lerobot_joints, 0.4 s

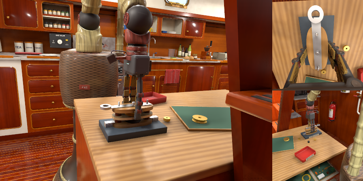R joints -21 39 28 69 0 43 -87, 673 242 71, 1 -1 -100, -95 -32 0, 59. Torso joints 328. Base. Camera 1246 190 285, -96 10 -25, 9 99 6
{"j1.pos": -20.7, "j2.pos": 39.0, "j3.pos": 28.1, "j4.pos": 69.0, "j5.pos": -0.5, "j6.pos": 43.3, "j7.pos": -87.4, "grip.pos": 45, "t1.pos": 328.4, "forward.pos": 0.0, "left.pos": 0.0, "turn_left.pos": 0.0}

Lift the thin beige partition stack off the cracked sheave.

{"j1.pos": -20.7, "j2.pos": 36.7, "j3.pos": 27.5, "j4.pos": 70.1, "j5.pos": -0.5, "j6.pos": 45.2, "j7.pos": -87.4, "grip.pos": 39, "t1.pos": 328.4, "forward.pos": 0.1, "left.pos": 0.0, "turn_left.pos": 0.0}
